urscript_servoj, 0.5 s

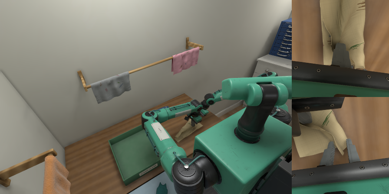R joints 90 61 -116 115 81 -37 -39, 536 -234 813, 24 43 -87, 96 0 27, 27. L joints 81 -4 -100 87 78 -80 3, 479 -166 815, 6 -1 -100, 100 0 6, 0. Torso joints 598. Base. Camera -105 431 1730, 74 -30 -60, -46 -88 -13
servoj([1.5641, 1.0674, -2.0215, 2.0062, 1.4196, -0.6467, -0.6866]) # right
rq_move(192) # right
servoj([1.4124, -0.0714, -1.7499, 1.5242, 1.3557, -1.3925, 0.0591]) # left
rq_move(255) # left
set_torso([0.598])
set_base([0.000, 0.000, 0.0000])

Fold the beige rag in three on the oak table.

servoj([1.5578, 1.0639, -2.0217, 2.0013, 1.4179, -0.6416, -0.6873]) # right
rq_move(204) # right
rq_move(246) # left
set_base([0.000, 0.000, 0.0004])
